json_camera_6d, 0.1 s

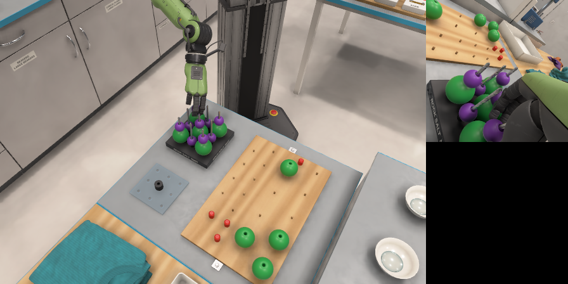R -52 -109 1053, -16 68 72, 9 74 -67, 29, tips 14 25 123, 24 69 125, 6 69 125, -10 43 56. Base. Camera 843, 0 -62 -79
{"arm": {"position": [-0.052, -0.109, 1.053], "rotation": [0.983, 0.044, 0.179, 0.089, 0.736, -0.671], "gripper": 0.029, "thumb": [0.014, 0.025, 0.123], "index": [0.024, 0.069, 0.125], "middle": [0.006, 0.069, 0.125], "ring": [-0.010, 0.043, 0.056]}, "base": [0.000, 0.000, 0.000]}

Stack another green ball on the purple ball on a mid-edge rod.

{"arm": {"position": [-0.053, -0.119, 1.041], "rotation": [0.985, 0.074, 0.155, 0.050, 0.739, -0.672], "gripper": 0.029, "thumb": [0.015, 0.026, 0.124], "index": [0.024, 0.068, 0.125], "middle": [0.006, 0.069, 0.125], "ring": [-0.010, 0.042, 0.057]}, "base": [0.000, 0.000, 0.000]}
